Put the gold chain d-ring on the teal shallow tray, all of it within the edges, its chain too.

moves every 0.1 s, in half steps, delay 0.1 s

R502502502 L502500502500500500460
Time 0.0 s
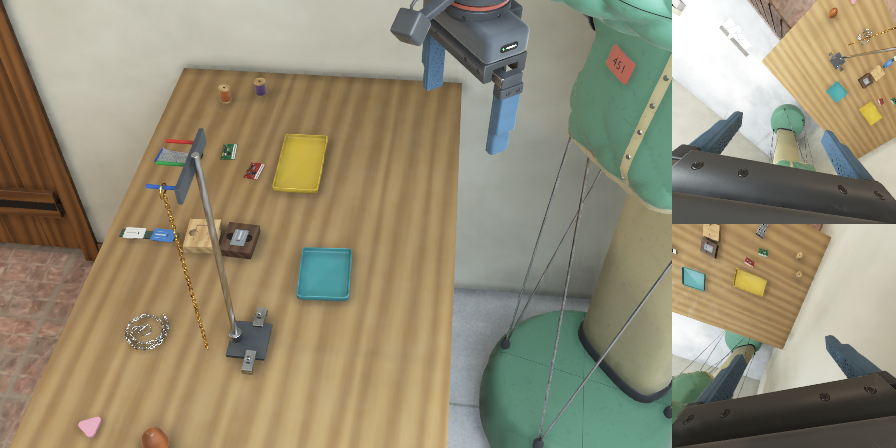C547 R482639638500600500455500589110e505611518 L523626407500600500455500589110e635603359

L495500505500502500460
L484502510500504502460
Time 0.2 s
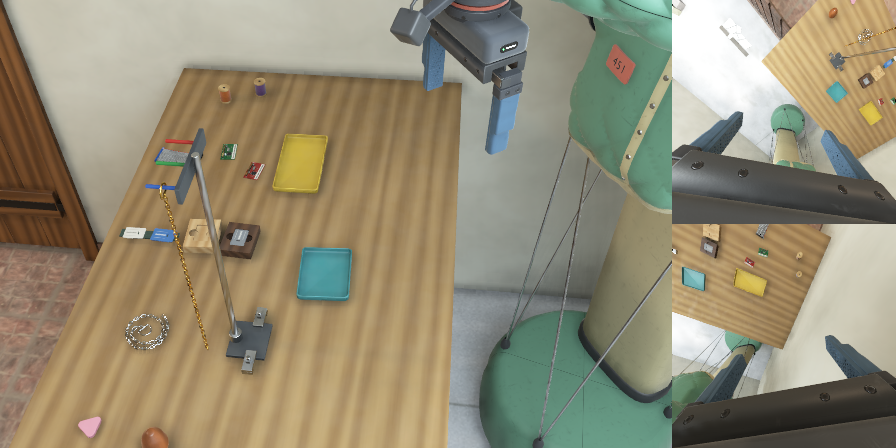C547 R482639638500600500455500589110e504611518 L522625407500600500456500590087e635603359

L469504516497508504460
L455508520497512506470
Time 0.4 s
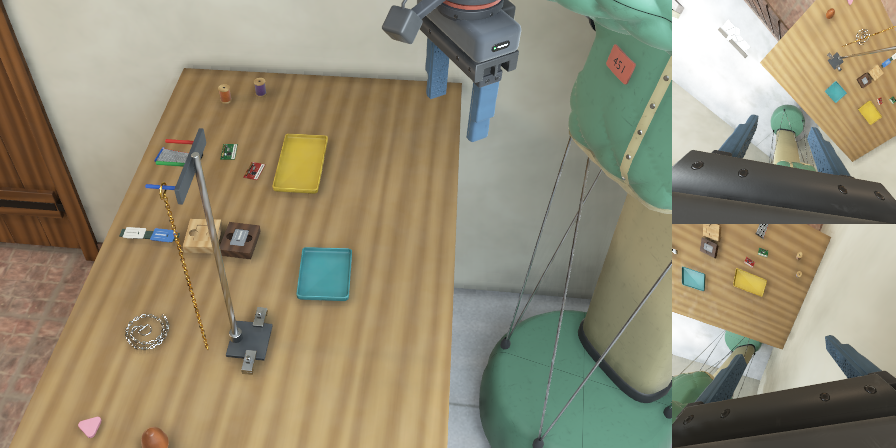C547 R482639638500600500455500589110e504611518 L519626408499600499458500591062e632603360

L440512526497512506500e440496522
L429518532497512506500e429494528
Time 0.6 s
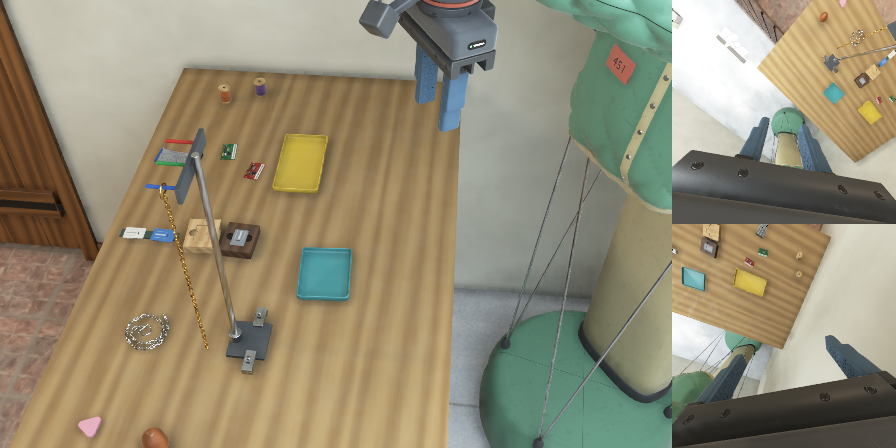C547 R481639638500600500455500589110e504611518 L512627411497600498463500593040e626602362

L423522534497512506500e423500528
L421526533499514506500e421506527
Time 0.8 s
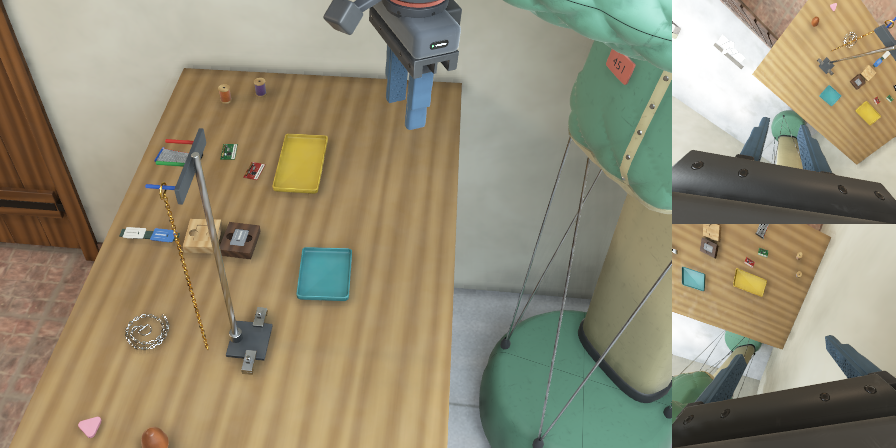C547 R481639638500600500455500589110e505611518 L503629414495600498467501594040e619602365

L423530534499514506500e423508530
L421532533499512508500
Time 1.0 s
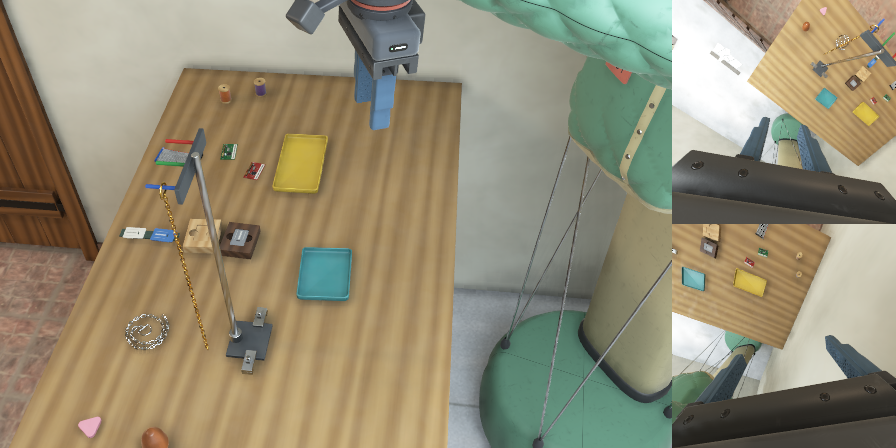C547 R481640638500600500455500589110e505611518 L494632418493600498472500596040e612602368

L423534534499512508500
L421538533497514508500
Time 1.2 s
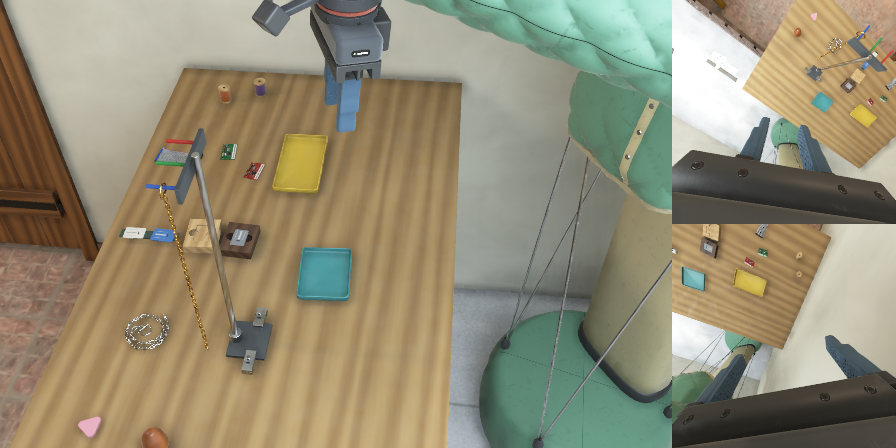C547 R481639638500600500455500589110e505611519 L486636421491600498476500597040e605604371

L421542533499514506500e423520534
L421544533499512506500e422522536
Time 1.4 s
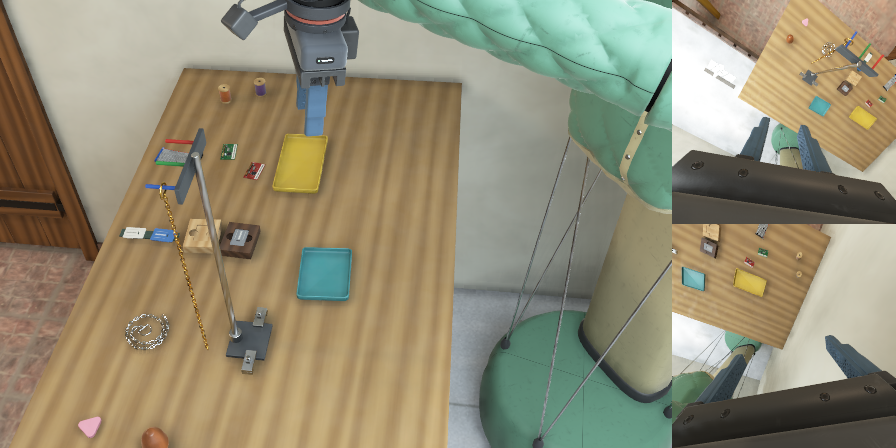C547 R481639638500600500455500589110e505611519 L476640425489599498482500598040e597606374

L421544533499512508500e424526536
L419548533499514508500e422532538
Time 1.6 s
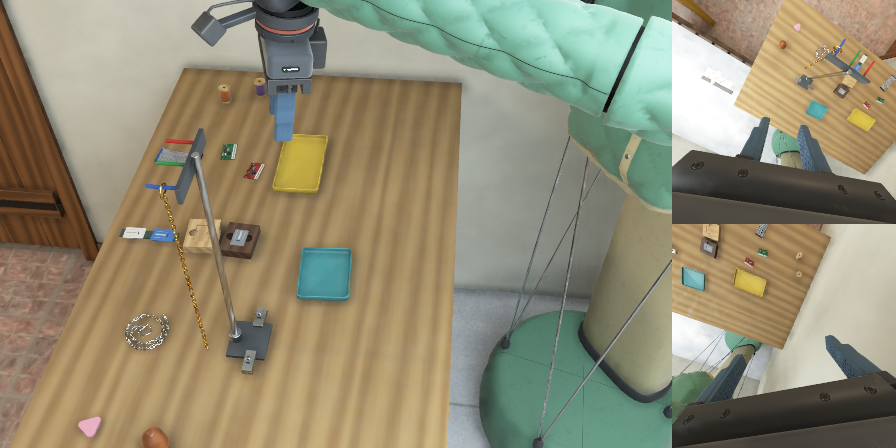C547 R481640638500600500455500589110e504611519 L467645428486599498486500599040e590608377

L421550531499514508500e426534538
L423554532499512508500
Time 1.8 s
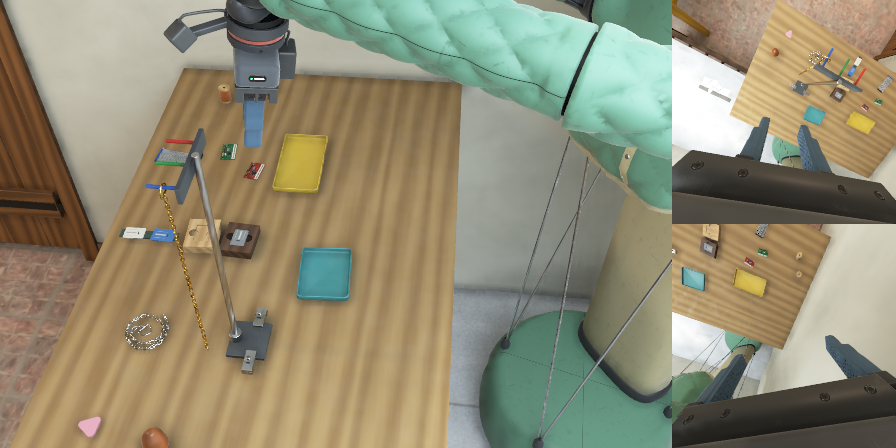C547 R481640638500600500455500589110e505611519 L458651432484599498492500600040e583611381

L423554532501512508500
L421556533501514506500
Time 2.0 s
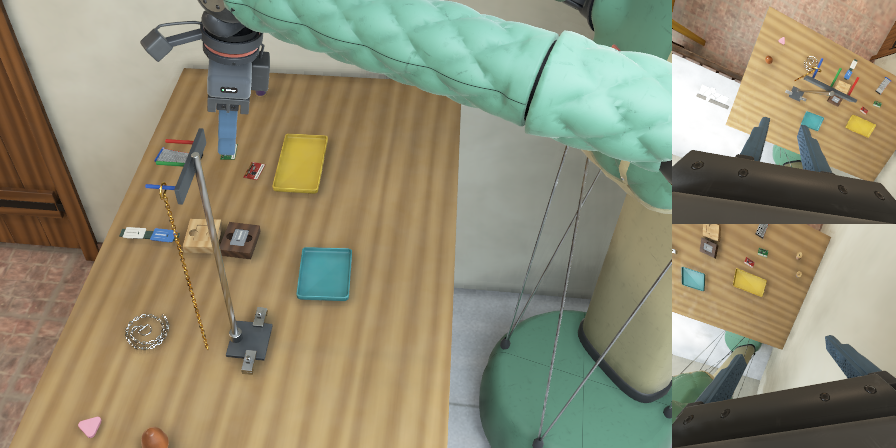C547 R481640638500600500455500589110e505611519 L449657435482598499496500600040e576615385

L421558529499514506500
L421560531499512508500
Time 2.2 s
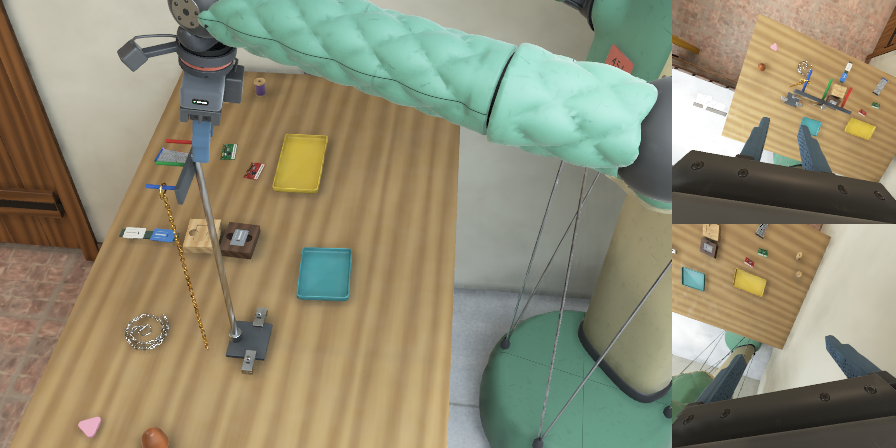C547 R481640638500600500455500589110e505611519 L440663439480598500502500600040e568619389

L429556528501512508500e437546546
L442548522501512508500
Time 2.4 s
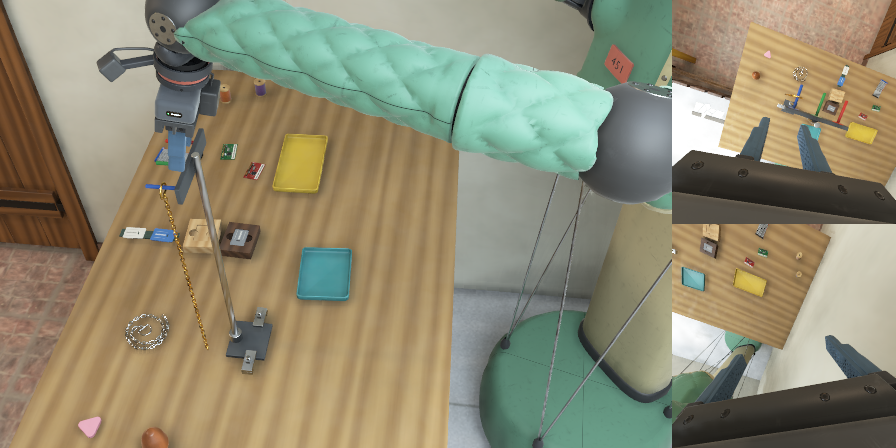C547 R481640638500600500455500589110e505611519 L432669442478598501506500600040e562623394

L457536516501512506500
L470526512501510506500
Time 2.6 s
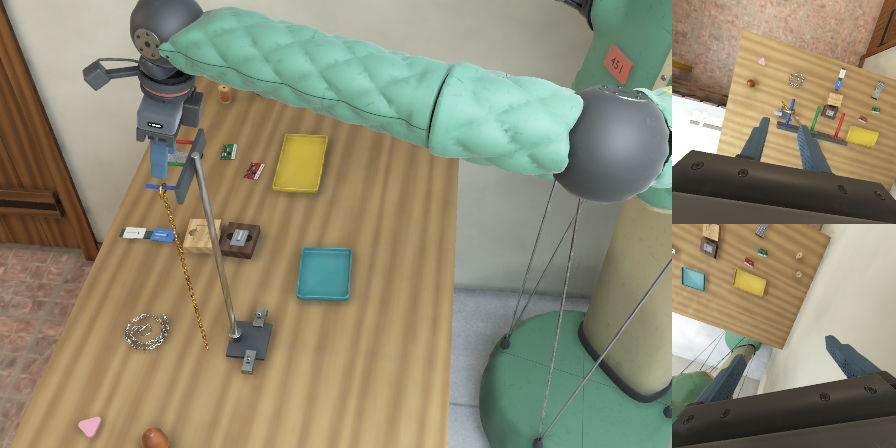C547 R481640638500600500455500589110e505611519 L426673444476597503511500599040e558627396

L483518508
L496506501
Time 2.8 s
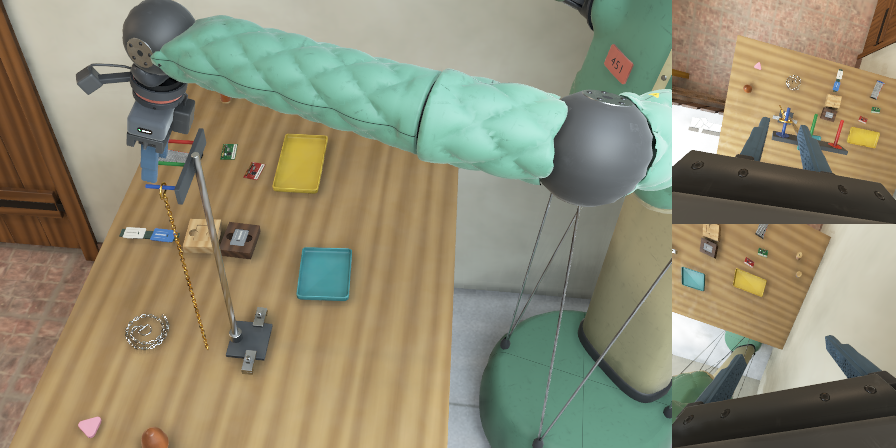C547 R481640638500600500455500589110e505611519 L424676445475597504513500599040e557629397

hold
L504500499
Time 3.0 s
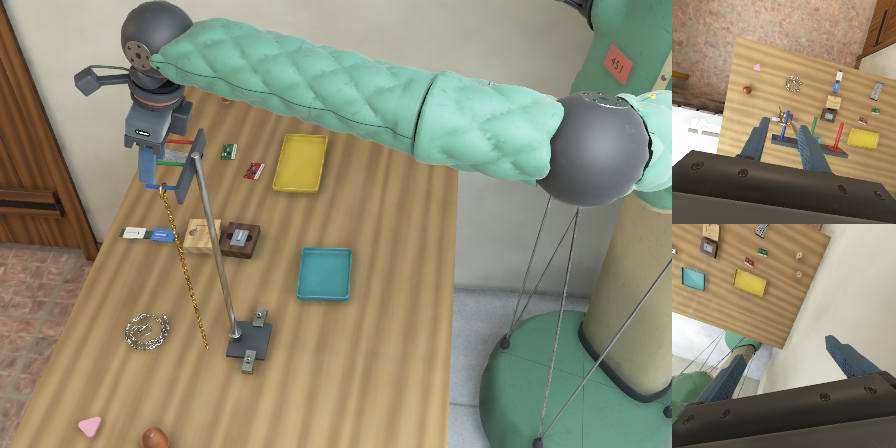C547 R481640638500600500455500589110e505611519 L424676445475597504513500599040e557629398

hold
R504500499
hold
L506500497
L508500497
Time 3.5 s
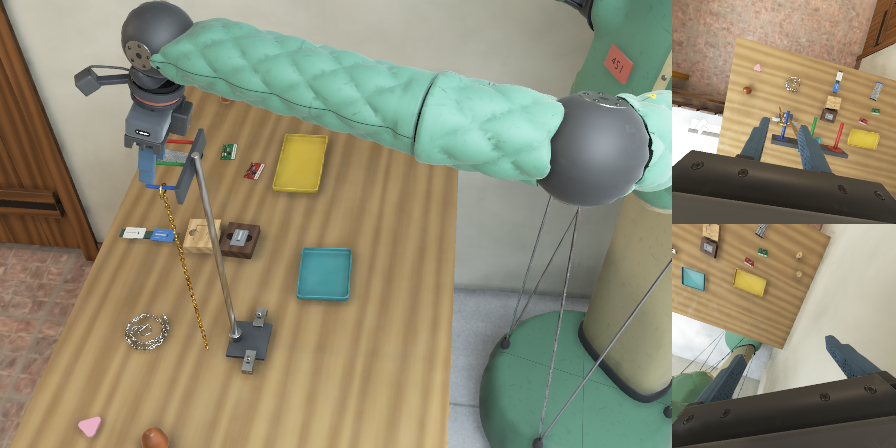C547 R481640638500600500455500589110e505611519 L423676445474597504513500599040e557629397

hold
hold
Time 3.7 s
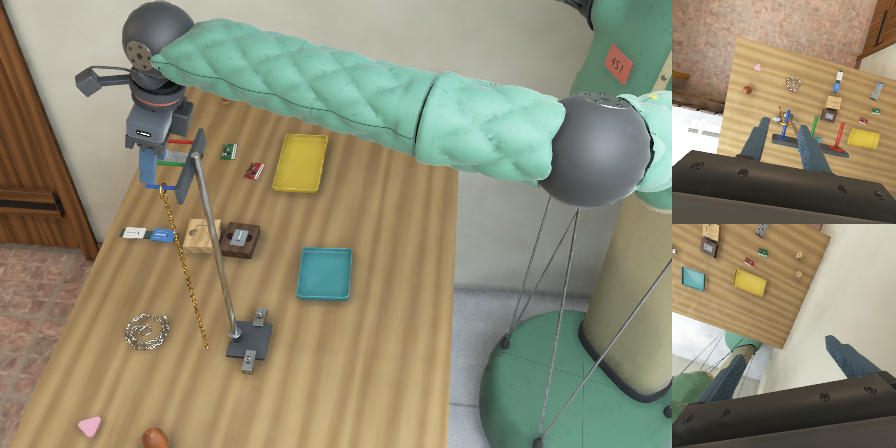C547 R481640638500600500455500589110e505611519 L424676445474597504513500599040e557629397

hold
L506512503500502500500
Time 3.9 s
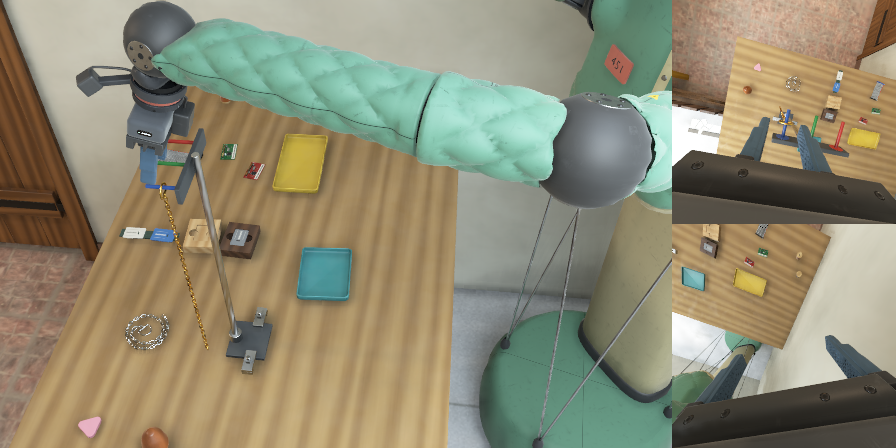C547 R481640638500600500455500589110e505611519 L424676445474597504513500599040e557629397

L505524507
L505536505
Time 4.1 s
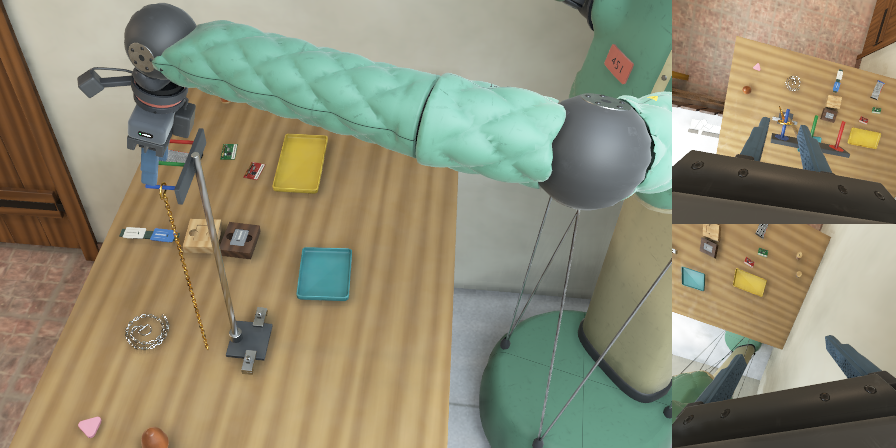C547 R481640638500600500455500589110e505611519 L424678446475597504514500599040e557630397

L505542505
L506544503
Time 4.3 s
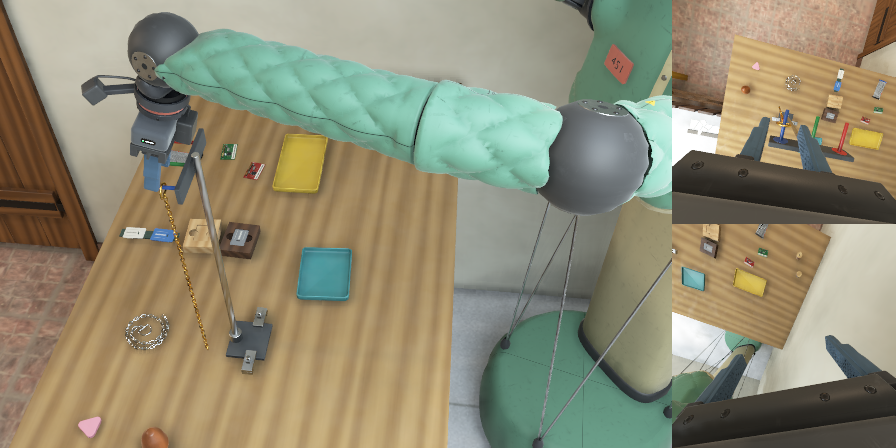C547 R481640638500600500455500589110e505611519 L424681446475597504514500599040e557631396

L506538501500502500497
L504528499500502500496
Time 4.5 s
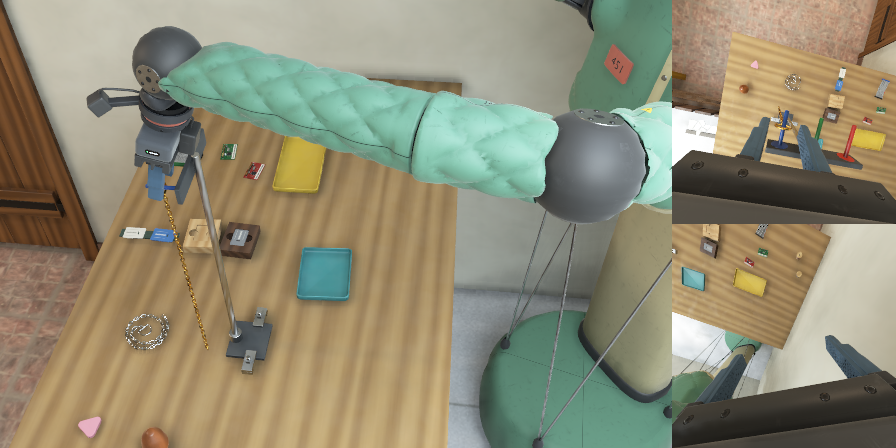C547 R481640638500600500455500589110e505611519 L424687447475597504514500599040e556634395

L504520499
hold
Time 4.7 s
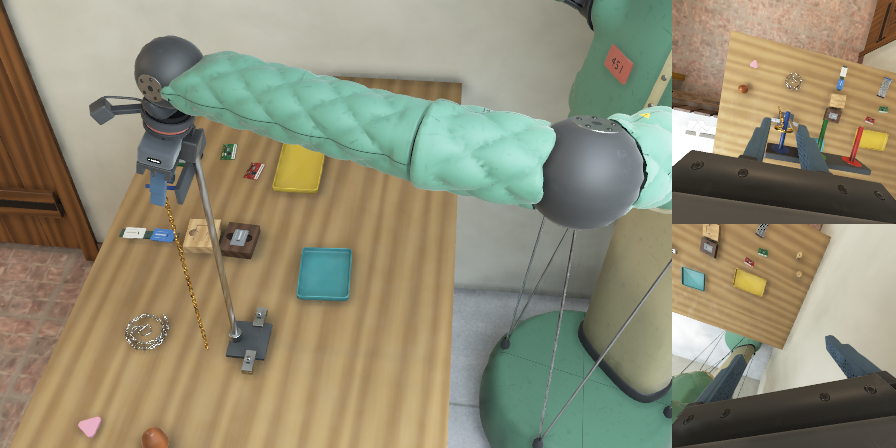C547 R481640638500600500455500589110e505611519 L424689447475597504515500599036e556635395

hold
L504500499500500502497
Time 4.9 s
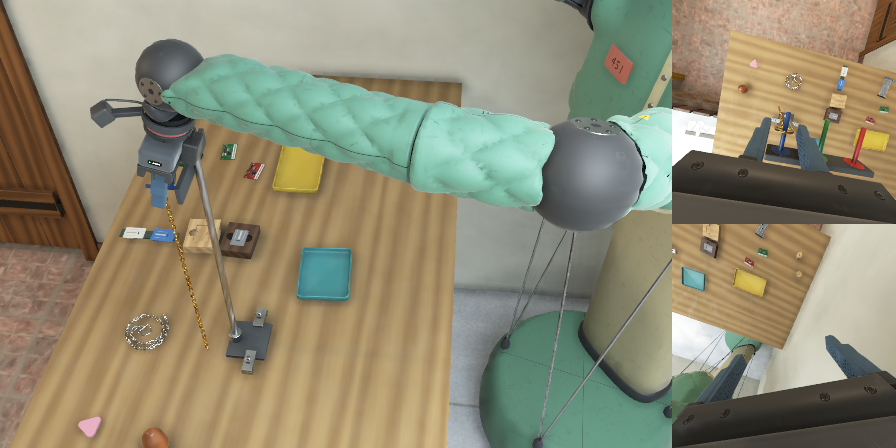C547 R481640638500600500455500589110e505611519 L424689447475597504515500599036e556635395

L504500499500500502496
hold
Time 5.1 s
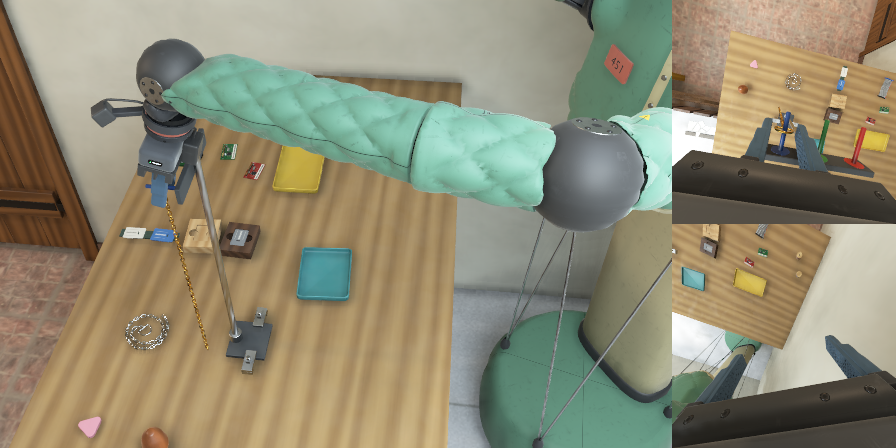C547 R481640638500600500455500589110e505611519 L424689447474597504515500599032e556635395

L504500499500500500497
hold
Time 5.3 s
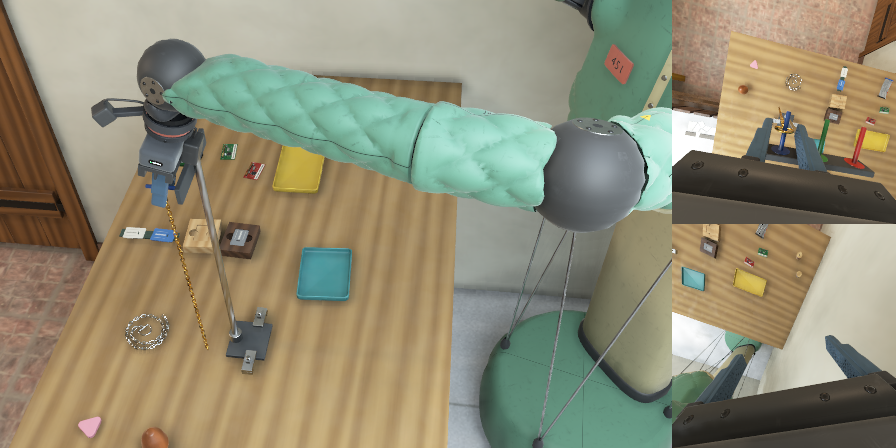C547 R481640638500600500455500589110e505611519 L425689446474597504515500599029e556635394

L504500499500500500497
hold
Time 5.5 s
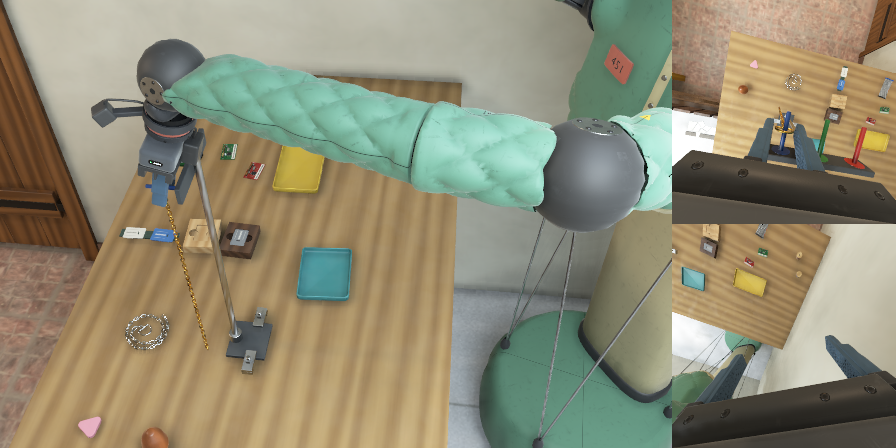C547 R481640638500600500455500589110e505611519 L425689446474597504515500599026e556635394

L504500499500500500497
hold
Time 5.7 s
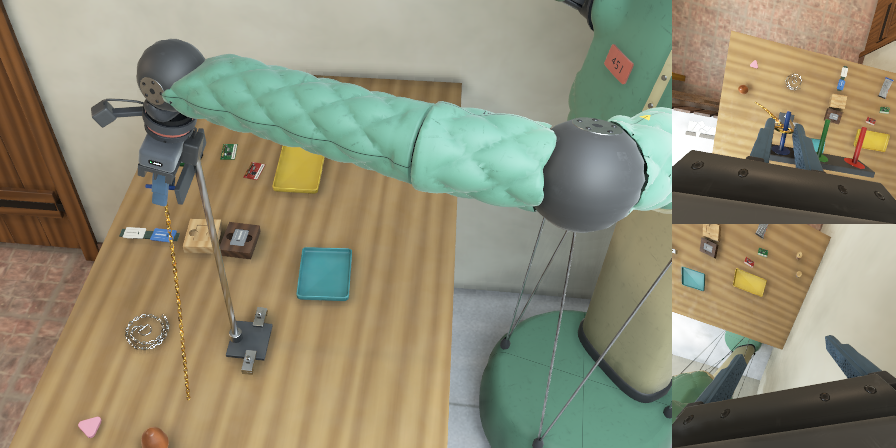C547 R481640638500600500455500589110e505611519 L425689446474597504515500599026e556635394

hold
L504500501500500500496
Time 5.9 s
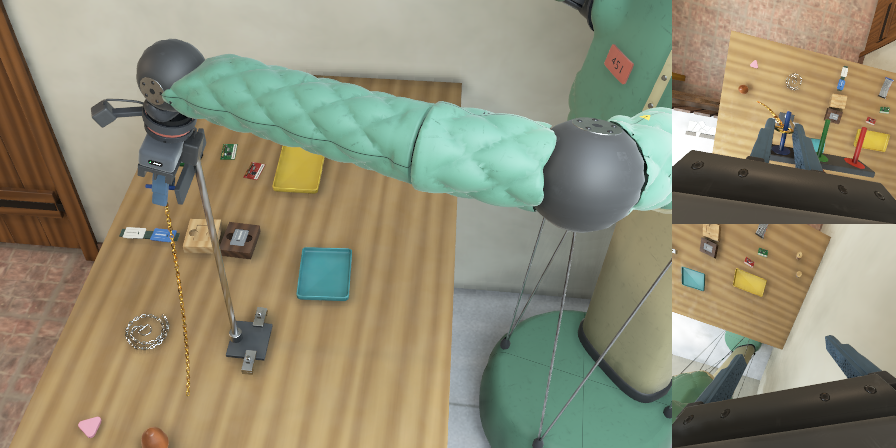C547 R481640638500600500455500589110e505611519 L425689446474597504515500599025e556635395

L504500501500500500509e490504513
hold
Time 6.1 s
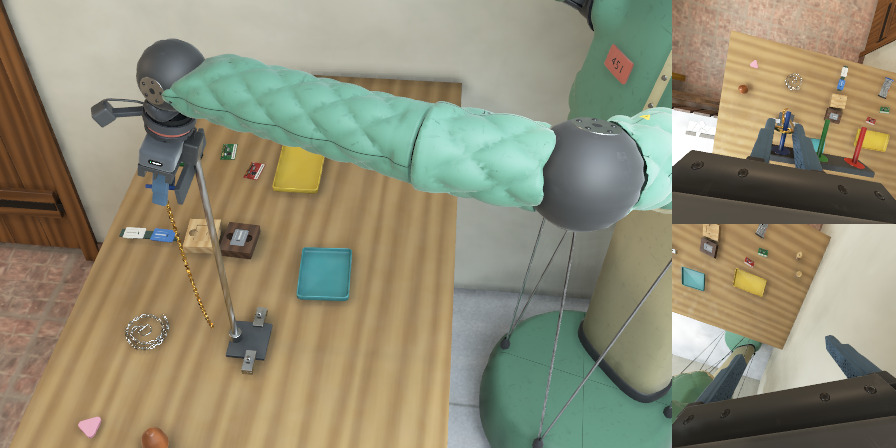C547 R481640638500600500455500589110e505611519 L425689447474597504515500599025e556634395

hold
hold
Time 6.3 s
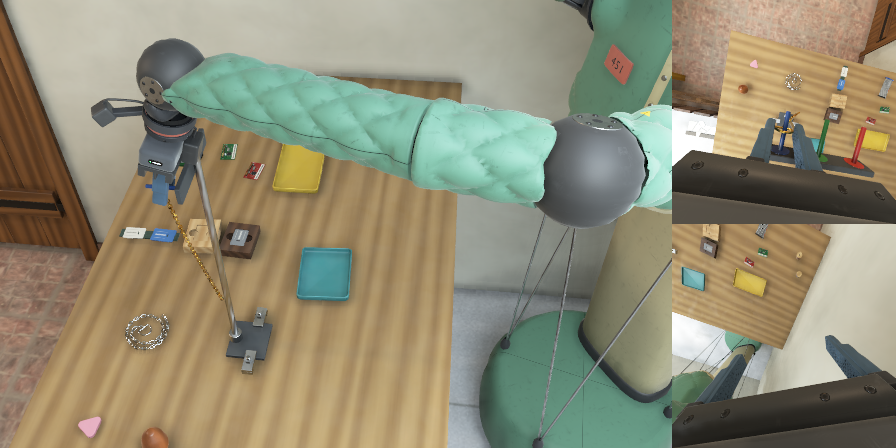C547 R481640638500600500455500589110e505611519 L425689447475597504515500599026e556634395

hold
hold
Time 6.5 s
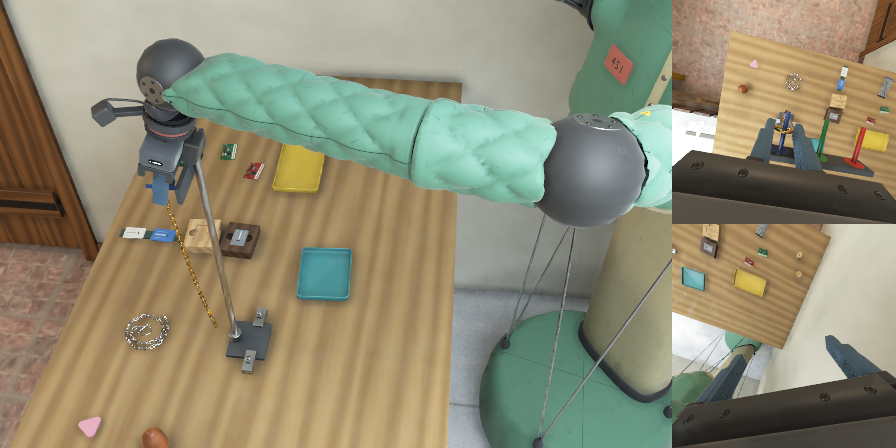C547 R481640638500600500455500589110e505611519 L425689447475597504515500599026e556634395

hold
L500496498
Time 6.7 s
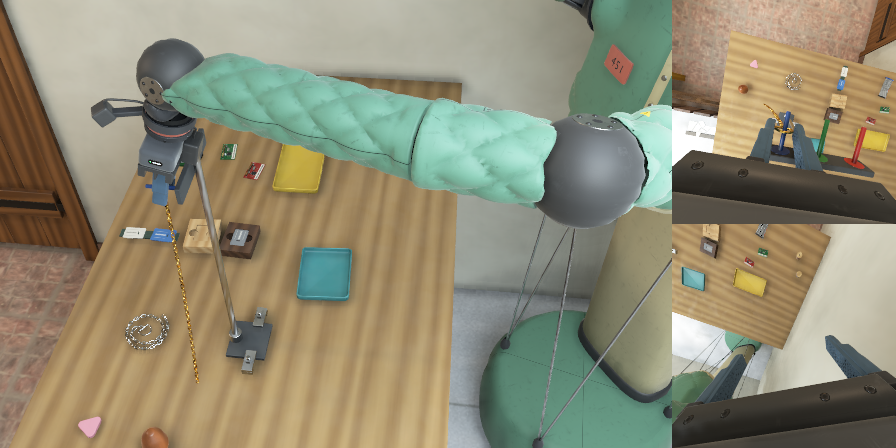C547 R481640638500600500455500589110e505611519 L425689447474597504515500599026e556634395

L494492499
L490494501
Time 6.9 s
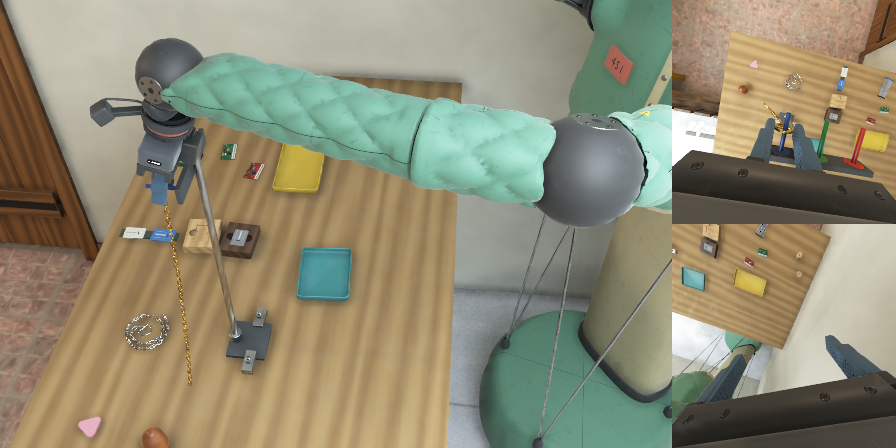C547 R481640638500600500455500589110e505611519 L424689446475597504515500599026e555634396

L486500502
L481502503
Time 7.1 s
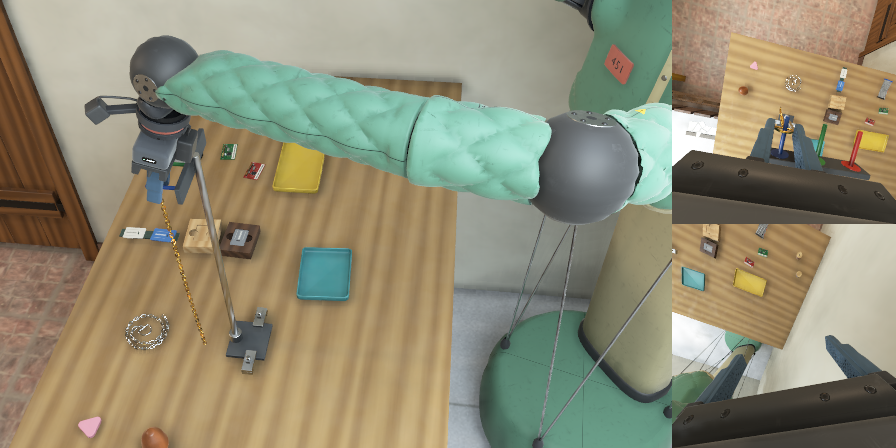C547 R481640638500600500455500589110e505611519 L422688447475597504515500599026e555634397

L477500507
L476498513
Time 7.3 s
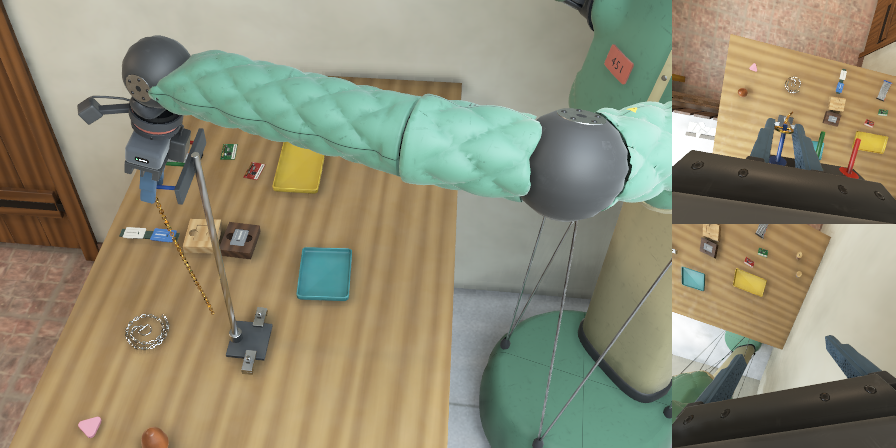C547 R481640638500600500455500589110e505611519 L420689447475597504515500599026e553635399

L479498523500498500500
L479498533500500498500
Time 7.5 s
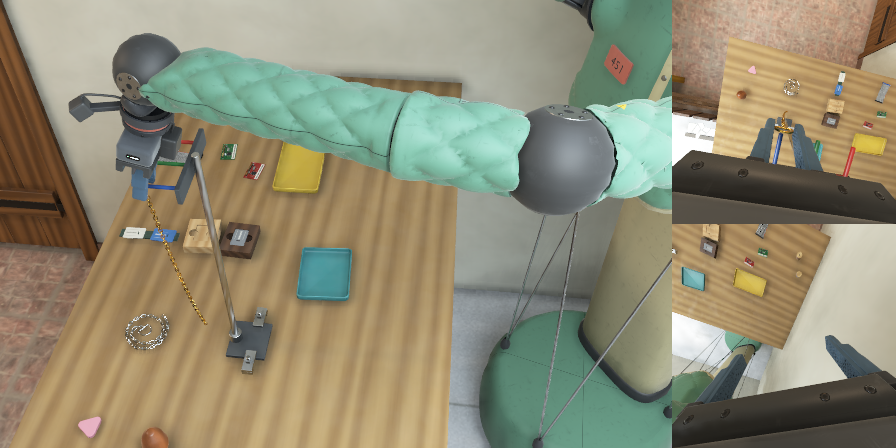C547 R481640638500600500455500589110e505611519 L416688450475597504514500599026e549636404

L480496542498500498500
L485498550499500496500
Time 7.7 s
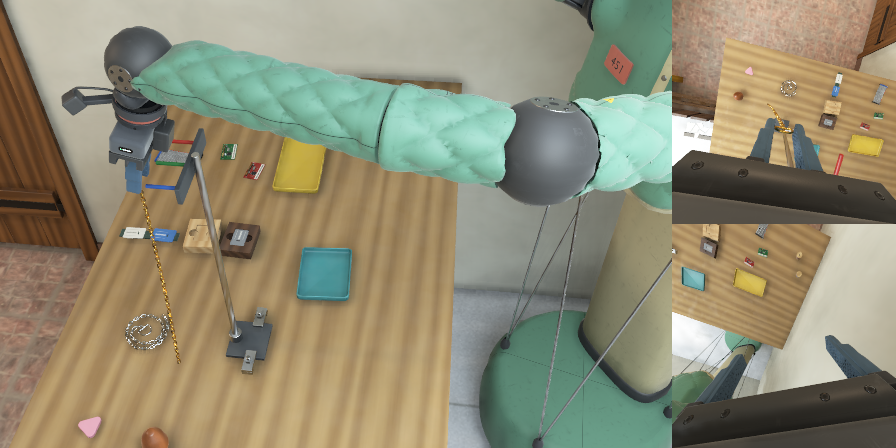C547 R481640638500600500455500589110e505611519 L413688454476597503514500599026e546637409

L490498557499500496500
L497498562499500496500
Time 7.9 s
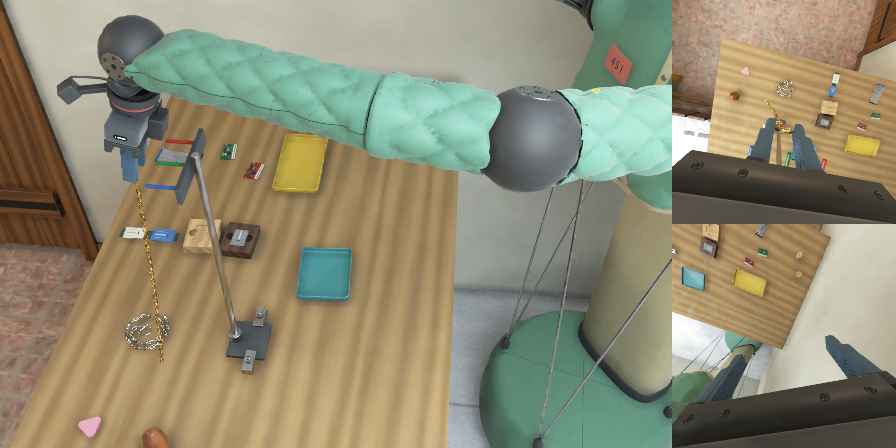C547 R481640638500600500455500589110e505611518 L412688461478598503514500599026e543637415

L507496566499500496500
L523494568501500494500e481498548
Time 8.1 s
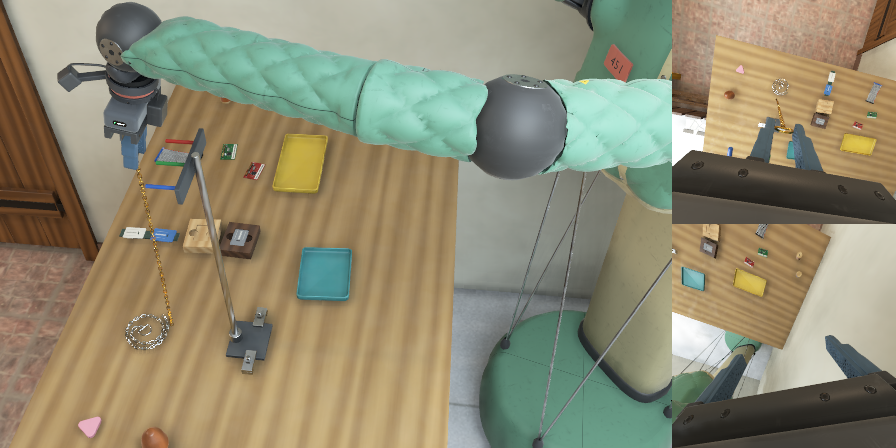C547 R481640638500600500455500589110e505611518 L411688466480598503514500599026e542637417

L537496568501500494500
L548496561499500494500
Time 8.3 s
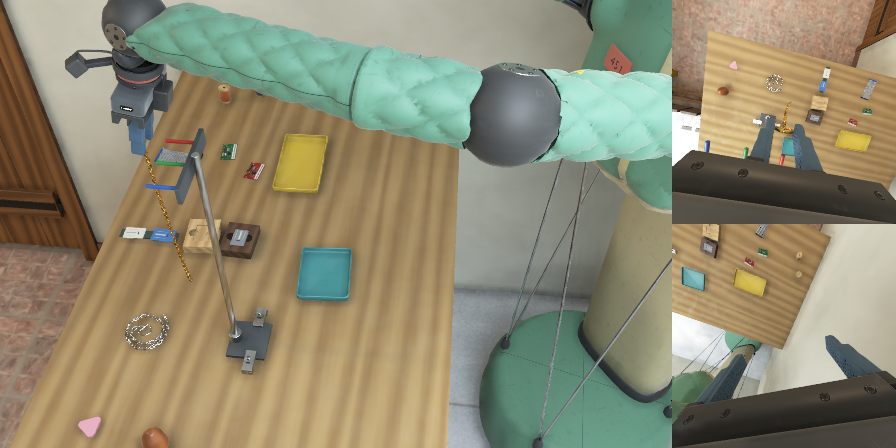C547 R481640638500600500455500589110e505611518 L414687474482598503514500599026e541636421

L557496554499500494500
L564496545501500494500
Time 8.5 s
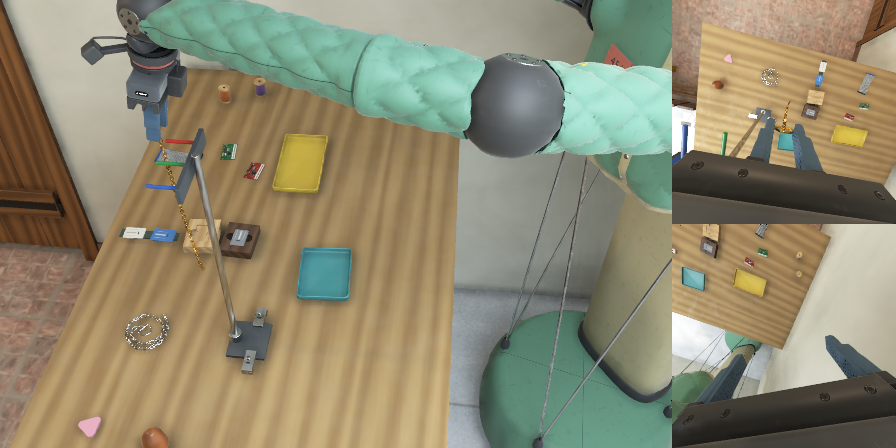C547 R481640638500600500455500589110e505611518 L420687482484599502514501599026e542633422

L573498541501500494500
L580498531499500494500e515482482
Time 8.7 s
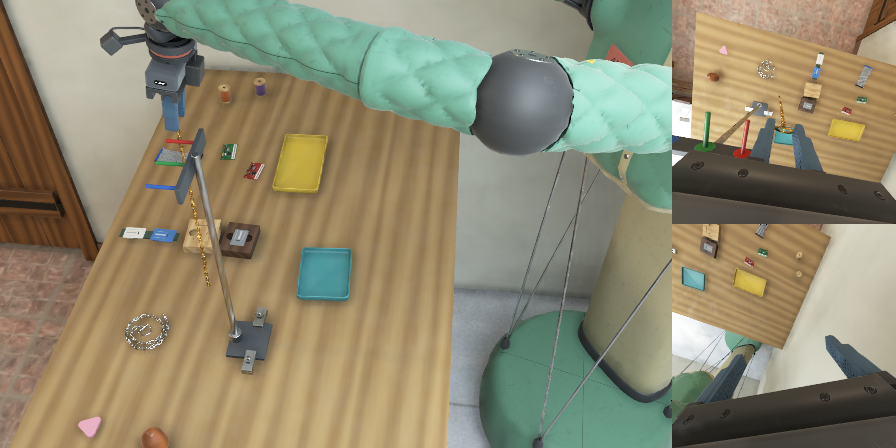C547 R481640638500600500455500589110e505611518 L428687486486599502514500599026e544630419

L586500522499500494500e519478476
L595498515501500492500
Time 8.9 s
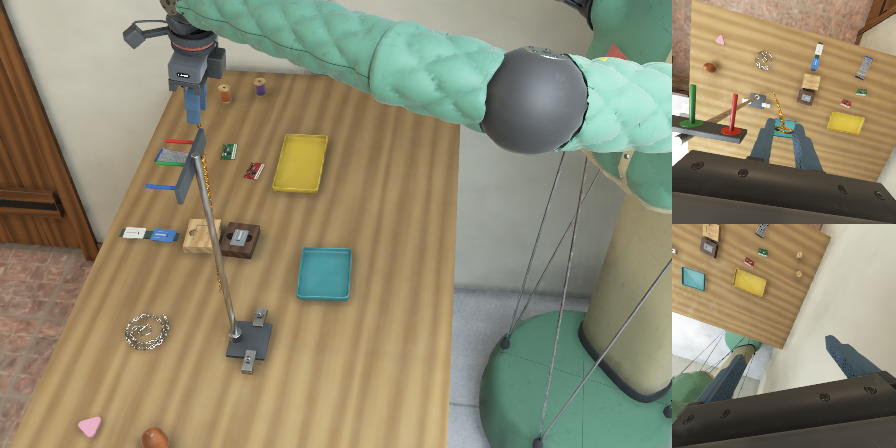C547 R481640638500600500455500589110e505611518 L437687489488599501514501599026e548626415

L599500512501500492500
L598500508499500494500
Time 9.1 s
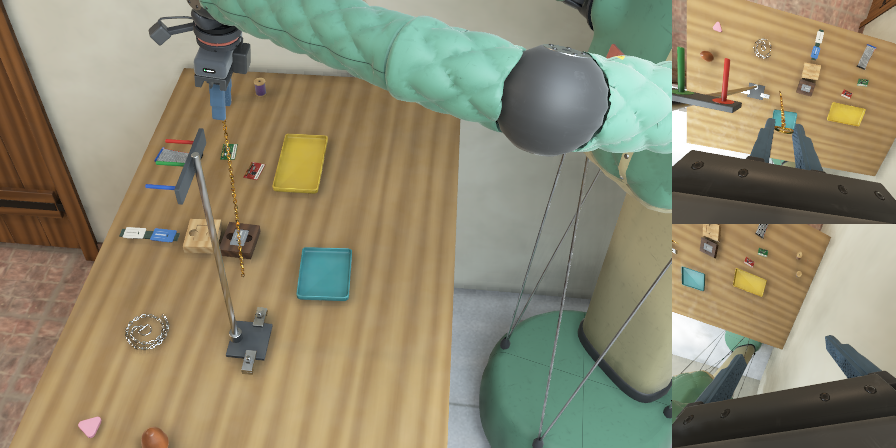C547 R481640638500600500455500589110e505611518 L447686490490600501514500599026e551624410

L594500507499500494500e525486469
L584500506501500492500e520490474
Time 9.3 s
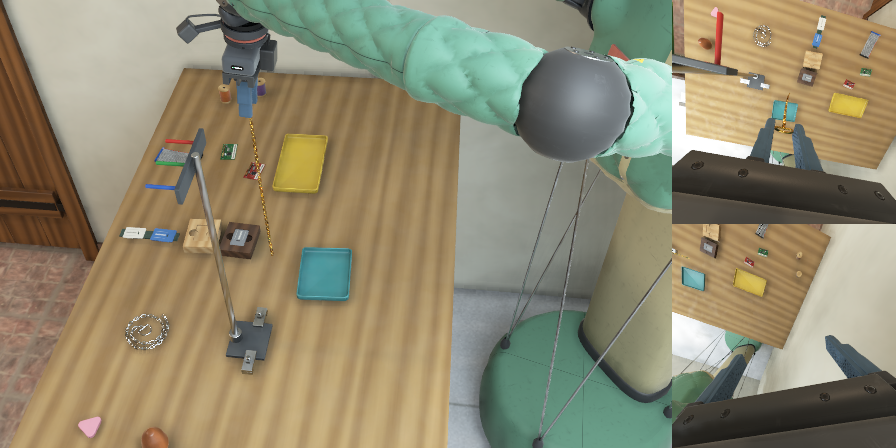C547 R481640638500600500455500589110e505611518 L457686491492600501514501599026e555621406

L576500507501500492500e517492478
L564500505499500492500
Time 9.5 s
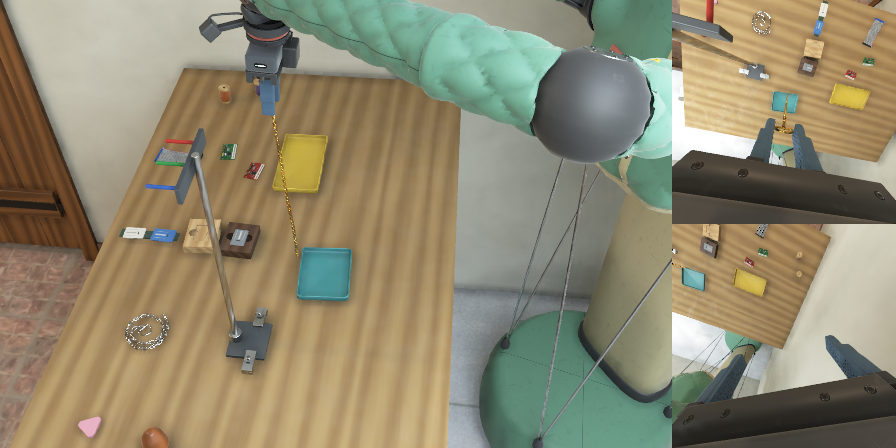C547 R481640638500600500455500589110e505611518 L465686492495600501514500599026e558619403

L556500504499500494500
L548502503499500494500
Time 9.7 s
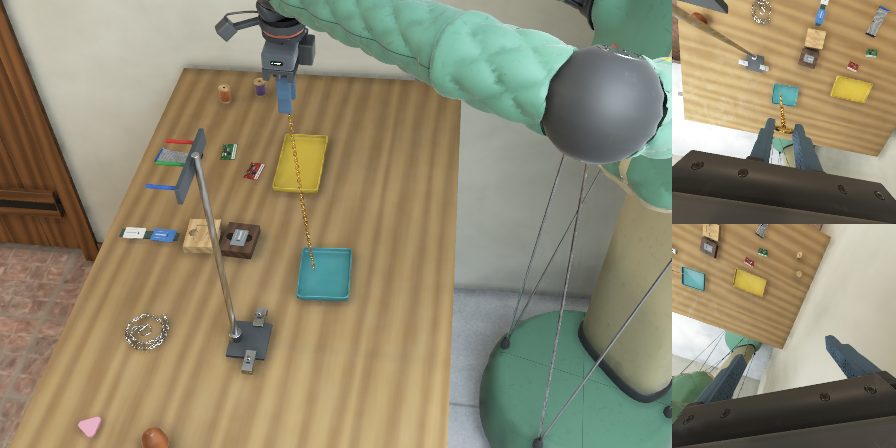C547 R481640638500600500455500589110e505611518 L471686493497600500514500599026e559618402

L540500500
L528500500501500496500
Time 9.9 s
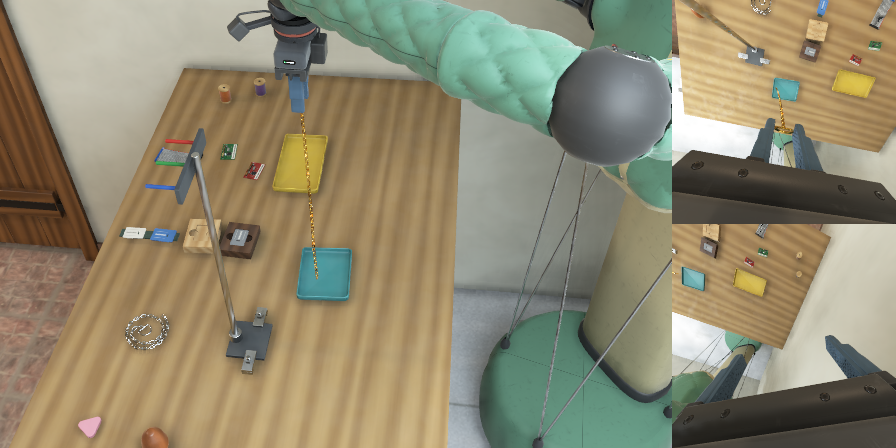C547 R481640638500600500455500589110e505611518 L475686493499600500514500599026e561618400

L520500501
hold
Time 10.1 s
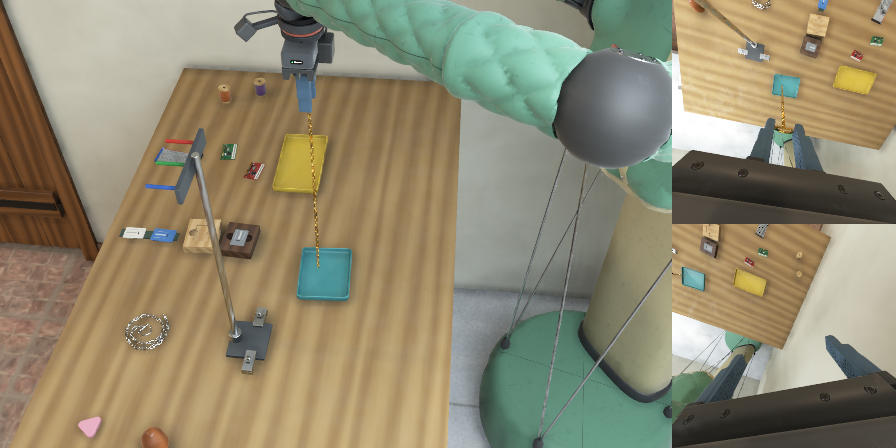C547 R481640638500600500455500589110e505611518 L477686493500600500514500599026e561618400

L506500501
hold
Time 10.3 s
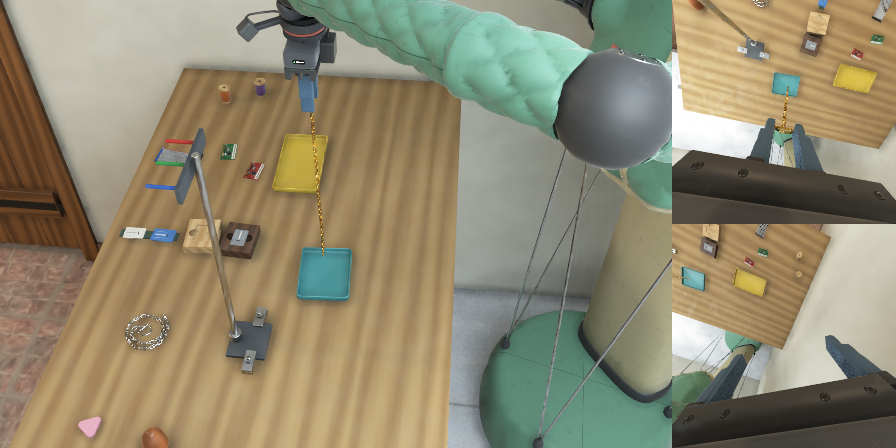C547 R481640638500600500455500589110e505611518 L477686493500600500514500599026e561618400

L504500499
hold
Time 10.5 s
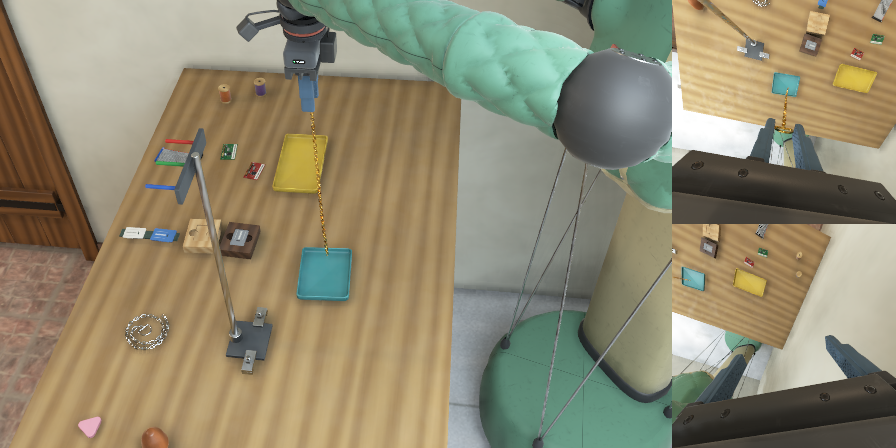C547 R481640638500600500455500589110e505611518 L477686493500600500514500599026e561618400

hold
hold
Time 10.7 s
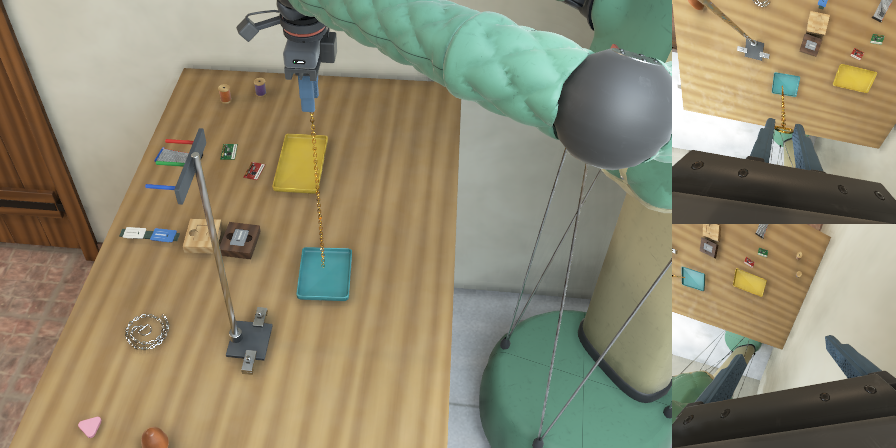C547 R481640638500600500455500589110e505611518 L477686493500600500514500599026e561618399

hold
hold
